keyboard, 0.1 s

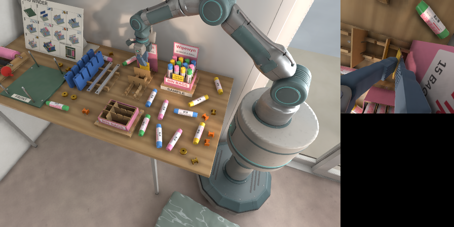R -126 752 895, 0 100 0, 34 0 94, 2. Base. Camera 827, 2 80 59, 100 -2 0

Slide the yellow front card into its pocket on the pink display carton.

> r7 x2
